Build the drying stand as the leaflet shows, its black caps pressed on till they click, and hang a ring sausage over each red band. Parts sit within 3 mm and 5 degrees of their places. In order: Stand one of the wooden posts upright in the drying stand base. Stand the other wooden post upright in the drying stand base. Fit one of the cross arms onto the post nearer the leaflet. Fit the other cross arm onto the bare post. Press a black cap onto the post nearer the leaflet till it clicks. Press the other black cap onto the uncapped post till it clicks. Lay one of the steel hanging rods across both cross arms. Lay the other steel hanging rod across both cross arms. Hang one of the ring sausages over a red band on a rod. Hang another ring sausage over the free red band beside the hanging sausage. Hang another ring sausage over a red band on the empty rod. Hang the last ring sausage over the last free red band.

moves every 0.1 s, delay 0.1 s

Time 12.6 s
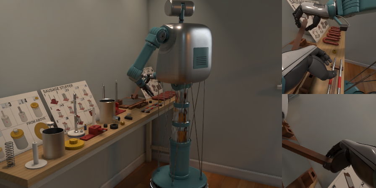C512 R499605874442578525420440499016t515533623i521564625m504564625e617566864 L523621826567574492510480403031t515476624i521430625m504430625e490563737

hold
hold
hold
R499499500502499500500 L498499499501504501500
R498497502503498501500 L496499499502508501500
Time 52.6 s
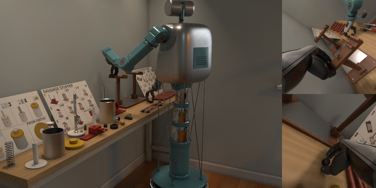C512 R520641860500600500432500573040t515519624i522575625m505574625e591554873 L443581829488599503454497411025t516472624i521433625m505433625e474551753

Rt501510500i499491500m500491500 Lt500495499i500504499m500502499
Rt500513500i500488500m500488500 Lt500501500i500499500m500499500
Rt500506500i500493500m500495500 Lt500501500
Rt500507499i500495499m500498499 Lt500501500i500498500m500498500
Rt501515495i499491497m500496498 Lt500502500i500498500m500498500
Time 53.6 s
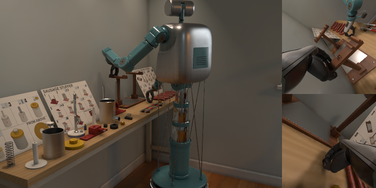C512 R520641860500600500432500573017t515532624i521564625m504564625e591554873 L443581829488599503454497411039t515480624i521426625m505426625e474551753

R500498500 L501490500
R500495500 L502481498
R500492500 L501471493500498500500
R500490500 L499466486501496501500e495496492
R499488500e499493507 L492475472501493502500
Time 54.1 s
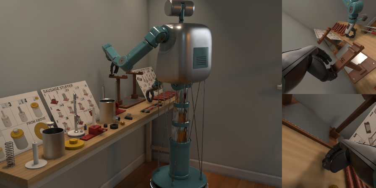C512 R520639860500600500432500573017t516532624i520564625m504563625e592554874 L444572828487599503456497410040t515481624i521426625m505426625e473550752

R500486500t501522492m501493497e499492508 L485489459502490502500
R500484500 L484497451502488502500
R500483500 L488500450502488502500
R499481501 L494500450502489502500
R499481502499501500500 L499501450502490502500e521505457
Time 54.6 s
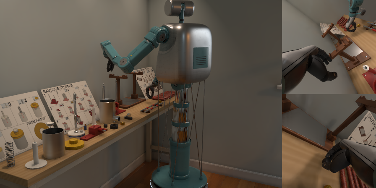C512 R520630860500600500432500573017t516532624i520564625m504563625e592550879 L437567802482598504476500403040t515481624i521426625m505426625e477551728

R498483505499502499500 L503501449501490502500e526507460
R496486507500502499500 L506501449501490501500e530507463
R495489509500502499500t500522492 L508501449501490501500e533507467
R495491509500502499500 L510501450501491501500e536507472
R497492507499503499500 L510501453501492501500
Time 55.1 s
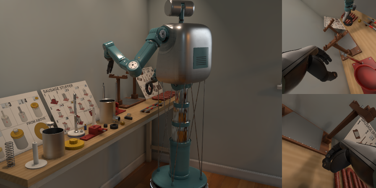C512 R518623864501600499434501575017t515532624i520564625m504564625e592547882 L440567778478598504492502400040t515481624i521426625m505426625e489554713

R498493506500502499500 L510501458500493501500
R499495505500502499500 L509501467500494501500
R499496503 L506501476500495501500
R499498501 L503501487
hold
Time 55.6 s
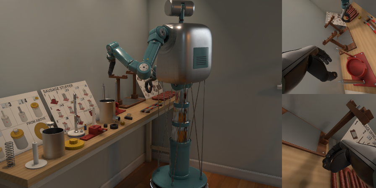C512 R518620866502600499437502577017t515532624i520564625m504564625e591545883 L444567759476597503503504400040t515481624i521426625m505426625e506556703

hold
hold
B498503500
B494511500
B489522500
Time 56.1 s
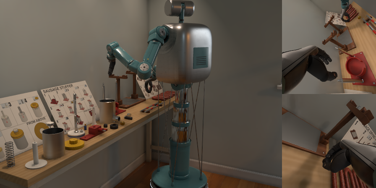C512 R517620864502600499437502577017t515532624i520564625m504564625e590545881 L444567758476597502503503400040t515481624i521426625m505426625e505556701

B483534501
B478543501
B475549500
B473553500
B472555500
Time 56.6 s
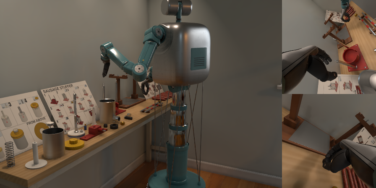C512 R509620842502600499437502577017t515532624i520564625m504564625e583545862 L435567735476597503503503400040t515481624i521426625m505426625e498556683

B473553500
B475549501
B478542501
B483533500
B489523500
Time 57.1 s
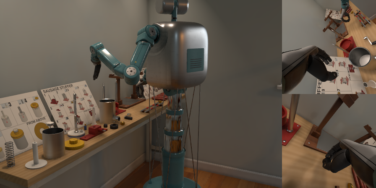C512 R498620813502600499437502577017t515532624i520564625m504564625e572545832 L425567706476597503503504400040t515481624i521426625m505426625e487556653

B495511500
hold
hold
hold
hold
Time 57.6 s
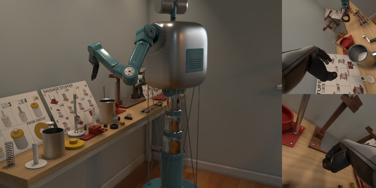C512 R496620810502600499437502577017t515532624i520564625m504564625e570545826 L423567703476597503503503400040t515481624i521426625m505426625e485556647

hold
hold
hold
R498492508 L502506499499499499500
R495483517 L503514496499497497500
